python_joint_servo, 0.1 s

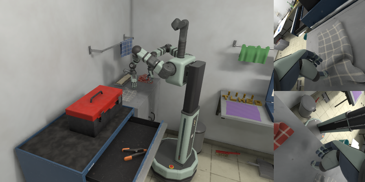R joints 103 24 77 112 66 -14 171, 412 -42 975, 51 26 -82, -85 0 -52, 24, tips 12 21 104, 17 58 105, 3 58 105, -11 58 102. L joints 120 9 41 94 65 -40 124, 452 166 971, 20 -16 -97, 77 -59 26, 32, tips 12 -17 104, 17 -62 105, 3 -62 105, -10 -62 102. Torso joints 798. Base. Camera -623 1458 1734, 56 -71 -44, -78 -63 2
right.servo_j([1.793, 0.410, 1.343, 1.951, 1.158, -0.248, 2.990])
right.gripper.move(0.024)
right.move_thumb(0.012, 0.021, 0.104)
right.move_index(0.017, 0.058, 0.105)
right.move_middle(0.003, 0.058, 0.105)
right.move_ring(-0.011, 0.058, 0.102)
left.servo_j([2.086, 0.165, 0.724, 1.641, 1.140, -0.704, 2.159])
left.gripper.move(0.032)
left.move_thumb(0.012, -0.017, 0.104)
left.move_index(0.017, -0.062, 0.105)
left.move_middle(0.003, -0.062, 0.105)
left.move_ring(-0.010, -0.062, 0.102)
torso.move(0.798)
base.move(0.000, 0.000, 0.000)

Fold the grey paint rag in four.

right.move_thumb(0.013, 0.021, 0.104)
right.move_index(0.017, 0.059, 0.105)
left.servo_j([2.066, 0.042, 0.662, 1.544, 1.156, -0.754, 2.020])
left.move_thumb(0.013, -0.017, 0.104)
left.move_index(0.017, -0.061, 0.105)
